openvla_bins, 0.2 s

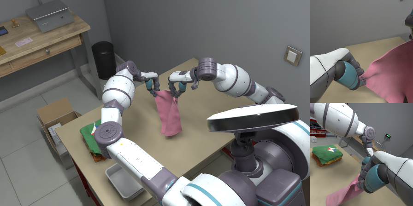R 101 -47 1457, -11 66 74, -81 -49 32, 0, tips 20 47 153, 25 65 155, 5 62 154. L 5 -60 1631, 30 78 55, -57 61 -55, 0, tips 22 -45 154, 30 -64 155, 6 -61 154. Base. Camera 1307, -5 -71 -70

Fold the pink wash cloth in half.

136 129 135 128 130 126 0 128 128 128 128 128 128 128 128 128 125 115 125 137 120 139 0 128 128 128 128 128 128 128 128 128 128 128 128
